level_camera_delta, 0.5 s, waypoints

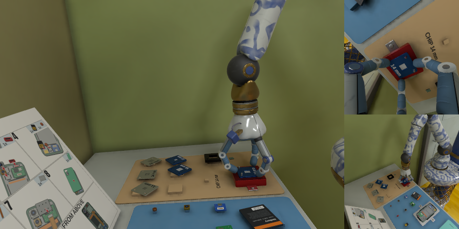R 165 295 602, 1 100 0, -43 0 90, 56, tips 0 -36 139, 31 18 139, -32 18 140. Camera 1126, -2 21 98, 99 11 0

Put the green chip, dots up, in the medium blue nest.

R496468535505529517482t500500498i487493494m513492493
